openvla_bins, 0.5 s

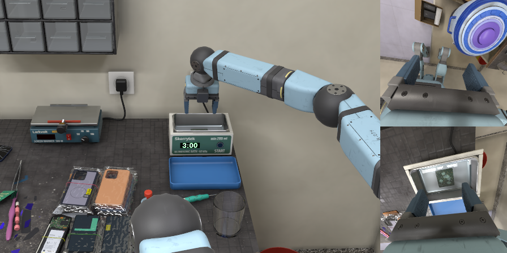R 31 -60 1521, -4 72 69, 100 0 6, 73. L -32 256 620, -3 85 53, -7 -53 85, 94. Camera 1657, 3 -85 -53

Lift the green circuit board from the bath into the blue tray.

128 167 161 119 125 126 198 128 128 128 128 128 128 255
